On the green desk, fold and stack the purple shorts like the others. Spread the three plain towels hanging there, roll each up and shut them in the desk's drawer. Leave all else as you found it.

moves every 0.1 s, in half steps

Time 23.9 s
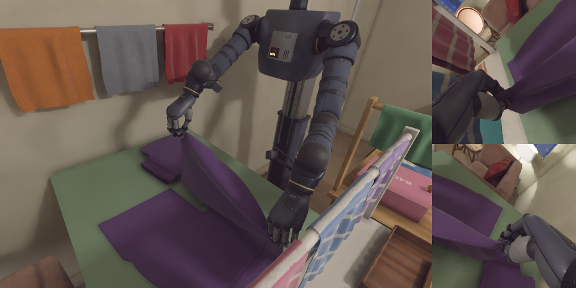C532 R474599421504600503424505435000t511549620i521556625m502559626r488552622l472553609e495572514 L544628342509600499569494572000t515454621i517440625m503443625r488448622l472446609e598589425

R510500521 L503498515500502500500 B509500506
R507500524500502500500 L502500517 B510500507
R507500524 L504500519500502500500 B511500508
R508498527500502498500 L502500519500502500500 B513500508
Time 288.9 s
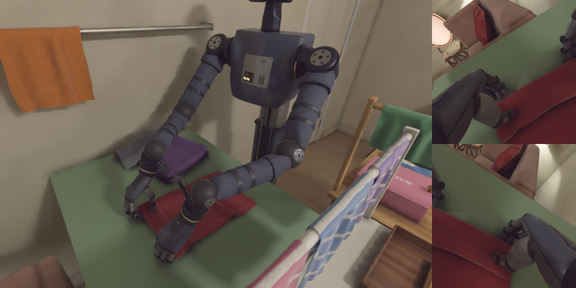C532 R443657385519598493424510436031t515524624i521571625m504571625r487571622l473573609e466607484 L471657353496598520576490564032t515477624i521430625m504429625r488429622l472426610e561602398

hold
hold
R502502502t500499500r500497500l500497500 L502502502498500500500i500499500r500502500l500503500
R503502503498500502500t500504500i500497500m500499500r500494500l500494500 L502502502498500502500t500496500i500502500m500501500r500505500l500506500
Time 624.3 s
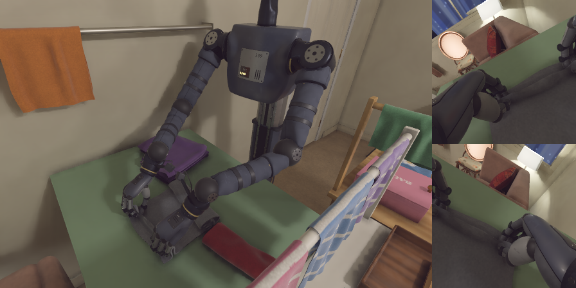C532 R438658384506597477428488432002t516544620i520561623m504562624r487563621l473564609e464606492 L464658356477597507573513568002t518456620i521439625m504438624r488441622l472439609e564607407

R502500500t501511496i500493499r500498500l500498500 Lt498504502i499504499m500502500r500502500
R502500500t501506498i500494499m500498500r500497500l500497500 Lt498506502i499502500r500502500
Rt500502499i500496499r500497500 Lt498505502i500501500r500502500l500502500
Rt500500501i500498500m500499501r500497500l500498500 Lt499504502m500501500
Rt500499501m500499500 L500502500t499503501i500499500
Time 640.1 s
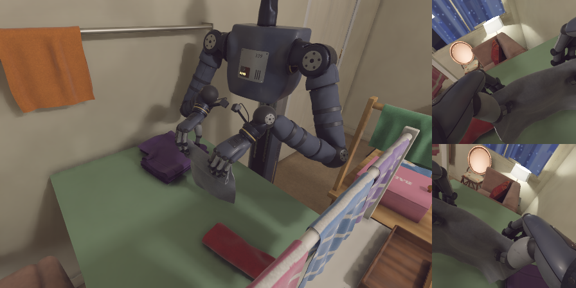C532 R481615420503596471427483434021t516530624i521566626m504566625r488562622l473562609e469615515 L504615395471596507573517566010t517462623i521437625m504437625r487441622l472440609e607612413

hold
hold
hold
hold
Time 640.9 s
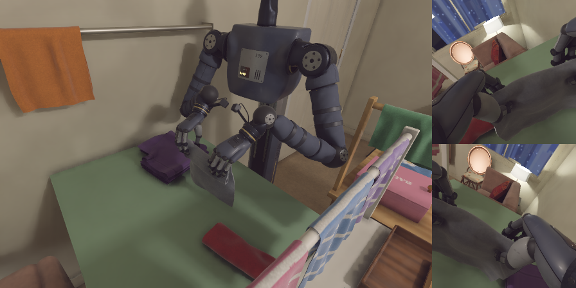C532 R481615420503596471427483434021t516530624i521566626m504566625r488562622l473562609e469615515 L504615395471596507573517566010t517462623i521437625m504437625r487441622l472440609e607612413

hold
hold
hold
hold
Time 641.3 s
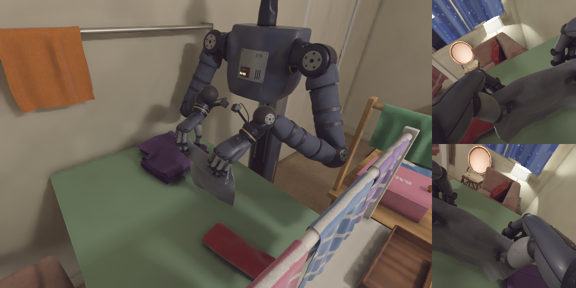C532 R481615420503596471427483434021t516530624i521566626m504566625r488562622l473562609e469615515 L504615395471596507573517566010t517462623i521437625m504437625r487441622l472440609e607612413

hold
hold
hold
hold
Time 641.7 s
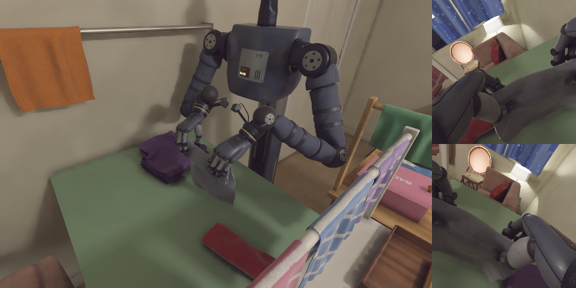C532 R481615420503596471427483434021t516530624i521566626m504566625r488562622l473562609e469615515 L504615395471596507573517566010t517462623i521437625m504437625r487441622l472440609e607612413

hold
hold
hold
hold
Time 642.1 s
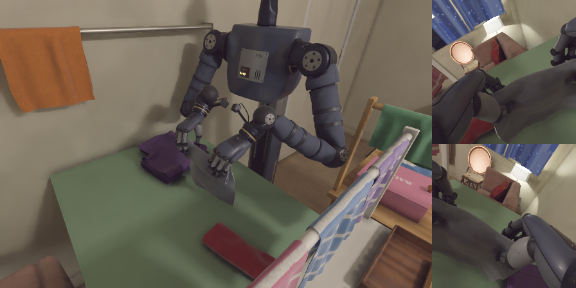C532 R481615420503596471427483434021t516530624i521566626m504566625r488562622l473562609e469615515 L504615395471596507573517566010t517462623i521437625m504437625r487441622l472440609e607612413

hold
hold
hold
hold
Le488514524
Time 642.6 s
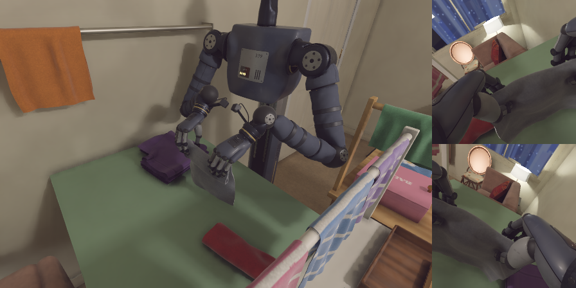C532 R481615420503596471427483434021t516530624i521566626m504566625r488562622l473562609e469615515 L504615395471596507573517566010t517462623i521437625m504437625r487441622l472440609e607612413

Le474528550
Le468530558
Le466528560
Le464524559
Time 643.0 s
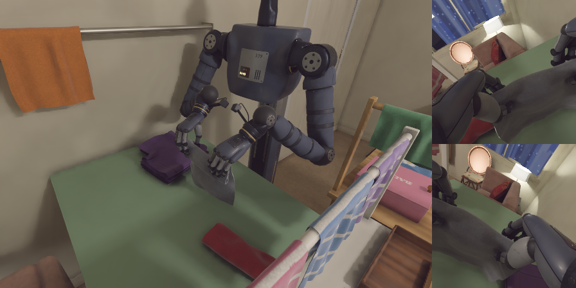C532 R481615421503596471427483434021t516530624i521566626m504566625r488562622l473562609e469615515 L504615395471596507573517566010t517462623i521437625m504437625r487441622l472440609e601618425

L500500500e474514541
Le490504516
hold
hold
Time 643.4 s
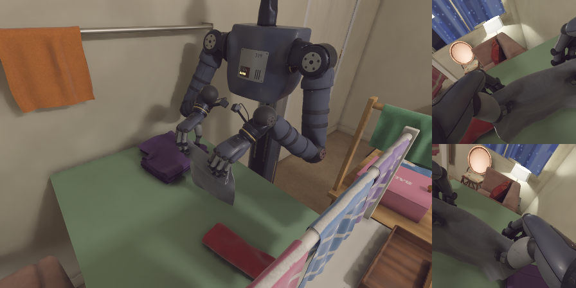C532 R481615420503596471427483434021t516530624i521566626m504566625r488562622l473562609e469615515 L504615394471596507573517566010t517462623i521437625m504437625r487441622l472440609e597620430

hold
R473500475 L473500475
R448500451500500498500 L448500451500500498500
R443502446501500496500t499509498i500494498e473482467 L443502446502500498500
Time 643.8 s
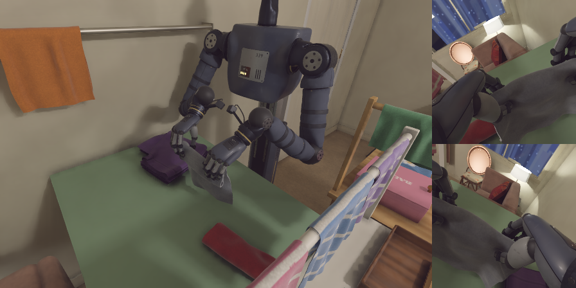C532 R476615415504596471427483434021t516530624i521566626m504566625r488562622l473562609e467614512 L499615390472596507574517566010t517462623i521437625m504437625r487441622l472440609e591619426

R451504454503500497500t500510497i500493498 L451504454502500498500
R468504470t500512497i500492498m500497499 L468502470
R483504484500500498500t500514496i500492498m500496499 L483502484500500498500
R495512495t500512497i500493498m500497499 L495514495
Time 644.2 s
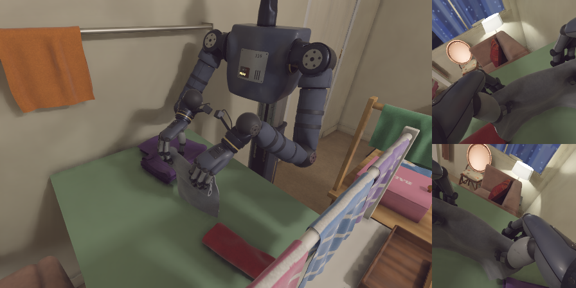C532 R468617408506596473426486434019t516531624i521565626m504565625r488562622l473562609e464611507 L491616382474596509574514566010t517462623i521437625m504437625r487441622l472440609e583618420

R500524500502500498500t499507499i500495499m500498500 L502526500503498497500
R503534505503500497500 L505534503
R508536508503500497500l500499500 L509534506503500497500
R517528516505500495500t500509498i500494499m500497499r500497500 L517528514505500495500
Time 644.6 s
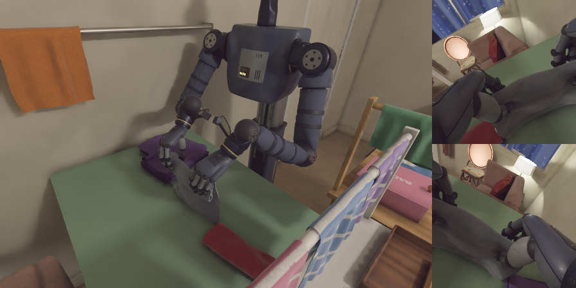C532 R468624409508596475426489433021t516530625i521566626m504566626r488562622l473562609e465612510 L492623383476597511574511567010t517462623i521437625m504437625r487441622l472440609e585618422

R524522522508500492500 L524522522508500492500
R531518528509500490500i500493498m500497499l500499500 L531520528509500490500
R536520533509500490500t499510497m500497499r500497499 L536522533509500490500
R539530536510500490500 L539528536509500490500
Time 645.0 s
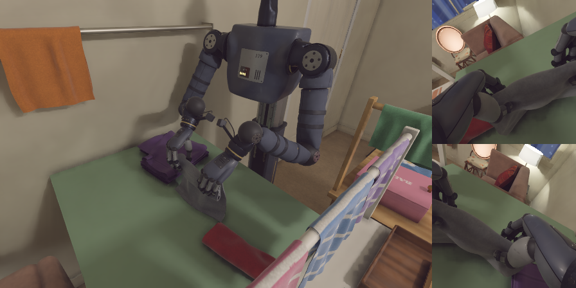C532 R475628415515597481426499433020t516529625i521564625m504565625r488560622l473561609e469615513 L498628389483597517574501567010t517462623i521437625m504437625r487441622l472440609e590619425

R539536536510500490500e515508526 L539536536509500490500
R538540533509500490500e512508527 L538540533510500490500l500501500
R534542532509500490500 L534540530510500490500
R529536527508500492500 L531536528508500492500
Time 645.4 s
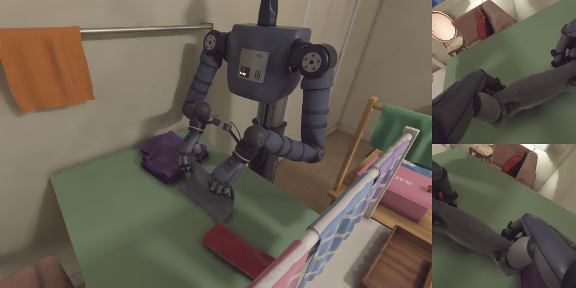C532 R484637423523597488426509433019t516529625i521564625m504564625r487560622l473560609e472617519 L507637396490597524574491567010t517463623i521437625m504437625r487441622l472441609e597620431

R525530524505500495500 L527530525505500495500
R524526522505500495500 L522526519503500495500
R522524519505500495500 L521524517503500495500
R517520516505500495500 L517522516505502495500
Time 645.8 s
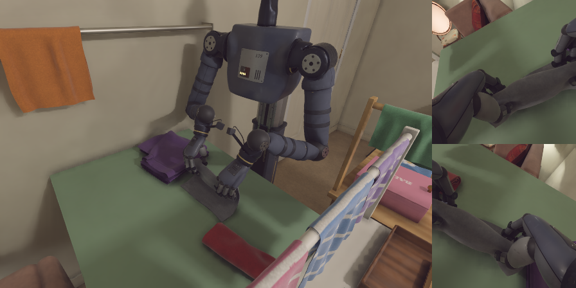C532 R489643427527596492426515434019t516529625i521564625m504564625r487560622l473560609e476618523 L513643401494596527573485566010t517463623i521437625m504438625r487441622l472441609e603620435

R511516513 L514516511
R506510508502500498500 L509510506503500497500
hold
hold
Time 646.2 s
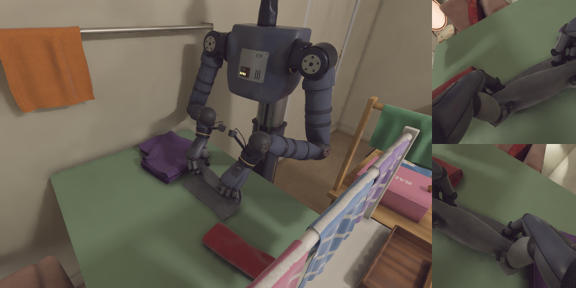C532 R491646429528596493427517434019t516529625i521563625m504564625r487560622l473560609e477618525 L515646403497595529573482566010t517463623i521437625m504438625r487441622l472441609e604620436

hold
hold
hold
R500498500
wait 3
R503510503503500495500 L503510503503500497500
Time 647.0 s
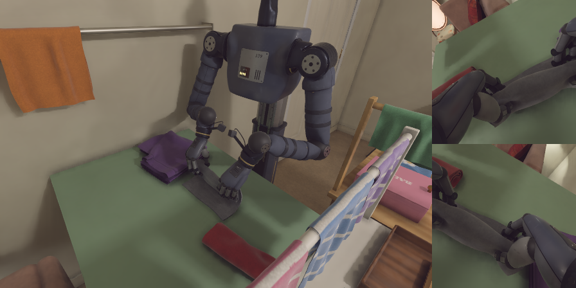C532 R491646429528596493427517434019t516529625i521563625m504564625r487560622l473560609e477618524 L515646403497595529573482566010t517463623i521437625m504438625r487441622l472441609e604620436

R505520505509500490500 L507520506506500491500
R505522505509500490500 L505520505509500490500
R502516502509500490500 L502516502510500490500
R497512497511500486500 L497512497513500487500
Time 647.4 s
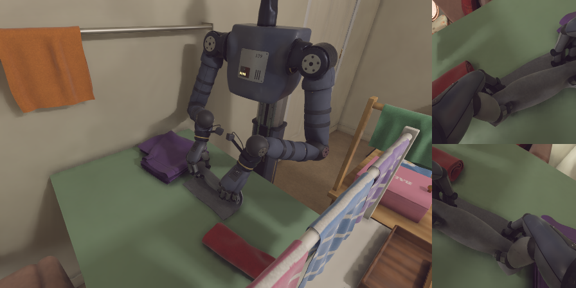C532 R492650430536593499428527436019t516530625i521563625m504564625r487560622l473560609e477619524 L516650404503593535572473564010t516463623i521437625m504438625r487441622l472441609e602620435

R493508494514500485500 L494508492514500485500
R492506492516500483500 L492506492514500483500
R490506490516500483500 L490506491514500483500
R488506489513500487500 L488508489511500486500
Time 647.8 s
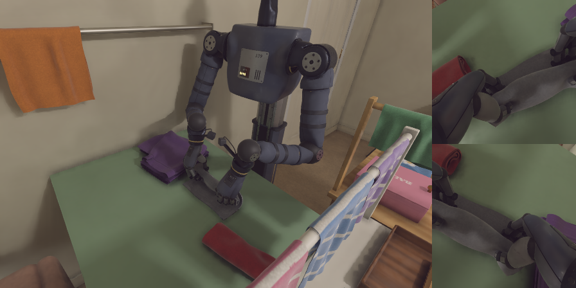C532 R491651429547588510433543440019t516530625i521563625m504564625r487559622l473560609e476618518 L514651403515588545568458560010t516463623i521437625m504438625r487441621l472441609e594620429

R488506491510500490500 L490508490511500488500
R488506491509500490500 L490506490510500490500r500501500
R490506491508500492500 L488504489508500492500e479492477
R492502492500500498500 L492502492500500498500e495494485
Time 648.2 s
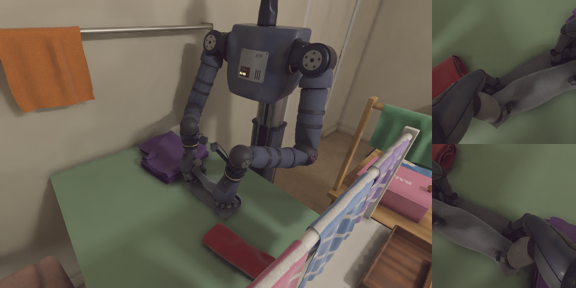C532 R489653427553583516436552443018t516530625i521563625m504564625r487559622l473560609e475617513 L512653401521583552564448557010t516463623i521438625m504438625r487441622l472441609e587619424

R493498494495500505500t500509498 L495500495492500506500m500504499r500501500
R497498497491500510500t500508498i500497500 L498498498491500510500t500492497i499506498m500503499r500499500l500498500
R498498500490500510500t500507498 L497496497491500510500t499502500i499500500m500498500r500495500l500493500
R497500497491500510500t499505499i500498500m501500500r500501500l500502500 L497498497490500510500t499510501i500496500m500495500r500491500l500491500
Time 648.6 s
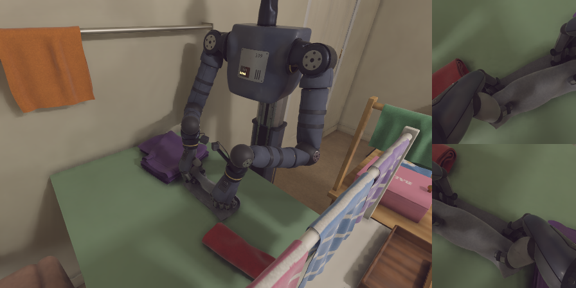C532 R488652426549587511434545440019t516530625i521564626m504564625r487559622l473560609e475617515 L511652400516587547567455559012t516465623i521437625m504437625r487440622l472438609e590619425

R495500495491500510500t499500499i500501499m500502500r500505500l500506500e492498508 L495500495491500510500t499509501r500493500l500492500
R493498494492500508500t499496500i500505500m500505500r500509500l500509500 L493500494492500508500t499510500i500495500m500495500r500494500l500494500
R493500494492500506500t499498500i500503500m500502500 L495500495492500506500t499508500i500495500r500496500l500496500
R493500494492500506500t499495500i500506500m500505500r500508499l500507500 L493502494494500507500t500505500m500497500r500496500l500496500
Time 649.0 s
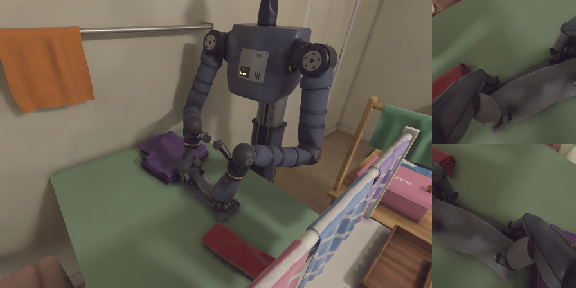C532 R486653424543590506431536438028t516525625i521568626m504568625r487568622l473569609e474617516 L509653399511590541569463562031t515477624i521431625m504431625r487431622l472429609e592620426

R491500494494500507500m500503500r500504500 L492502492494500509500i500497500m500497500r500496500l500496500
R492502492494500507500t499494499i499505500m500504500r500504500l500505500 L492502492494500507500
R492502492494500507500i500502500 L492500492494498507500t500502500i500497500m500496500r500496500l500496500
R491502494494500507500i500502500m500503500r500503500l500504500 L491500494492498508500
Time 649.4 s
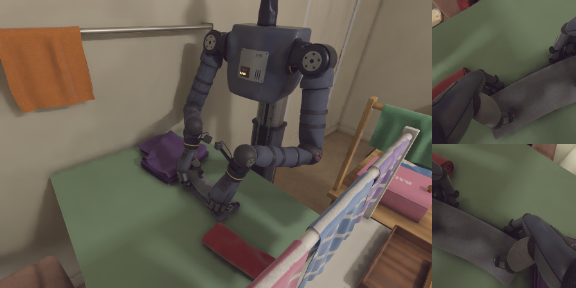C532 R484653422538593501429530436038t515519624i521573626m504572625r487573622l472574609e474617517 L507653397505593537571470564037t515479624i521427625m504427625r487427622l472425609e593620427

R493500494492500508500t500497500i500503500m500504500r500504500l500505500 L493500494492500508500t500504500i500496500m500496500r500496500l500496500
R495500495489500514500 L497500497489500512500
R497498497484500517500t500497501i500504500m500504500r500504500l500504500 L497498497486500517500t500504500i500496500m500496500r500496500l500496500
R498498498481500518500t500497500m500503500r500503500l500503500 L498498498483500519500t500503500
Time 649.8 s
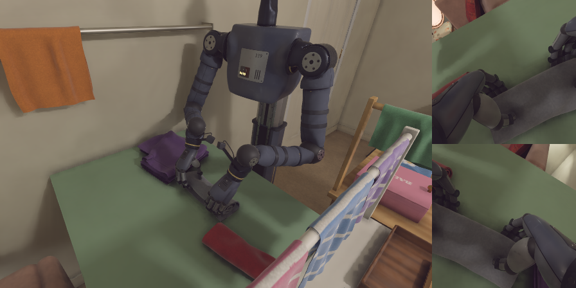C532 R482653421529596493427517434045t515516624i521577626m504577625r487577622l472580609e474617520 L506653395496595529573483566045t515483624i521423625m504423625r487422622l472421609e597620430

R500498498484500517500 L498498498484500517500
R500498500491500510500i500501500 L498500500490500510500
hold
hold
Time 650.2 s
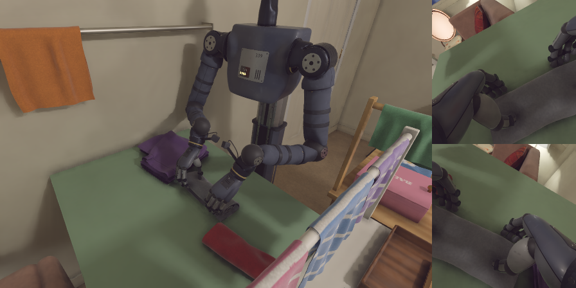C532 R482653421520597486426506433050t515514624i521579626m504579625r487579622l472582609e475618523 L505653395488597521574494567049t515485624i521422625m504421625r487421622l472419609e600620433

hold
hold
hold
R496480501498502502500i500501500m500501500r500501500 L500478502500500498500t500503500i500497500m500497500r500497500l500497500
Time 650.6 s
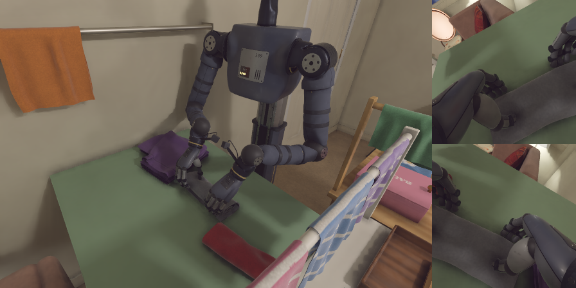C532 R482653421521597486426506433050t515514624i521579626m504579625r487579622l472582609e475618523 L505653395489597522574494567049t515486624i521422625m504421625r487421622l472419609e600620433

R493460503497504503500t501499501r500502500l500501500 L500458502499500496500t500505500i500496500m500496500r500496500l500496500
R489454504497504503500i500501500m500501500 L500460502499500496500t500505500i500495500m500495500r500495500l501497500
R487456503497506503500t500499500i500501500m500501500l500501500 L501472504499502494500l500497500
R481460502498508510500i500501500l500501500 L499484506497502495500t500503500i500496500m500497500r500497500l500496500
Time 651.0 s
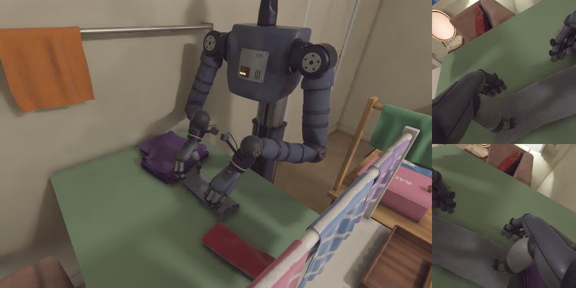C532 R479643421517597483423503436052t515513625i521580626m504580625r487581622l472582609e474618522 L505645395492597521574492566059t515490624i521417625m504416625r487416622l473414609e598620431

R476462499496510518500e491496488 L498496510497500495500t500503500i500497500m500497500r500497500l500496500
R466464496496512519500 L496500516497500495500t500503500i500497500m500497500r500497500l501500500
R455468492496512519500i500501500m500501500r500501500l500501500 L494500517497500495500t500503500i500497500m500497500r500497500l500498500
R445468488495512521500 L491500521497500495500t500503500i500497500m500497500r500497500
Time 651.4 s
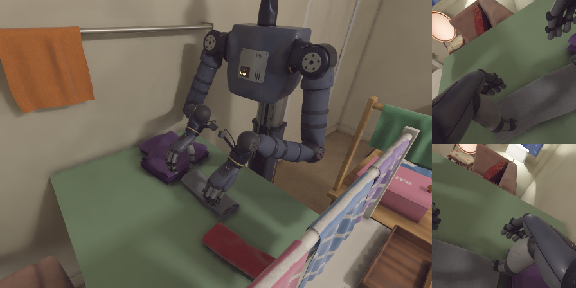C532 R471635420502598479419490443053t515513624i521580625m504580625r487581622l472583609e472617520 L504644398495598519574491567066t515494624i521413625m504413625r487412622l473412609e596621432

R436470483497512522500 L488502524497502495500t500503500i500497500m500497500r500497500l500497499
R425472479497512522500 L487502530497502495500m500497500r500497500l500497499
R417476477495512521500t500499500i500501500m500501500r500501500e470484481 L487500532497500497500t500503500i500497500m500497500r500497500l500497499e492500498
R411478476495512521500e465480482 L486500536497500497500e497496485
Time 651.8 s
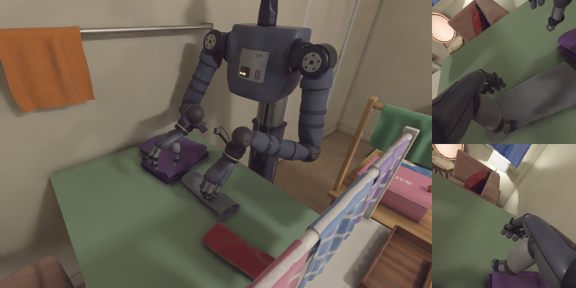C532 R454629416484596477417474451054t515513624i521581625m504581625r487582622l472584609e467614515 L502645404499599516574490566072t515497624i521409625m504409625r487408622l472407608e594621433

R411480476496510519500 L486502534497500495500e496496481
R444488483497506512500 L491502521e495498487
R482496496
hold
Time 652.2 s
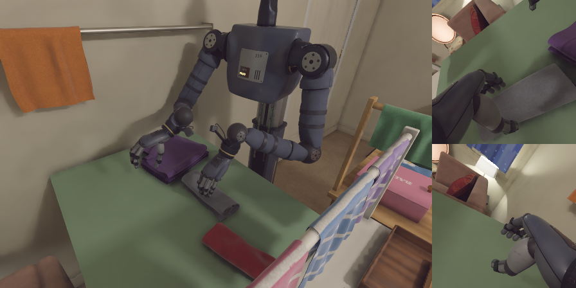C532 R441626412474594476417466456055t515512624i521582625m504582625r487582622l472584609e463611512 L500645409501599515574490567075t515498624i521408625m504408625r487408622l472406607e593621430

hold
hold
L498500500
R500502500
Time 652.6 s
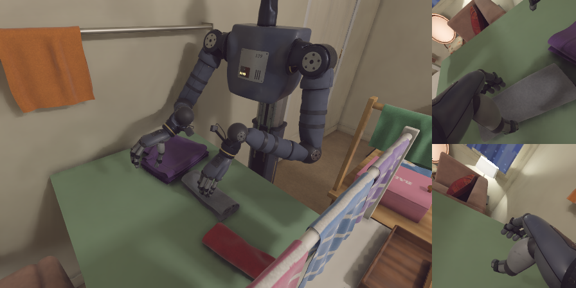C532 R441626412474594476417466456055t515512624i521582625m504582625r487582622l472584609e463611513 L500645409501599515574490567075t515498624i521408625m504408625r487408622l472406607e593621430

R500502500 L498500500
hold
hold
L498520502
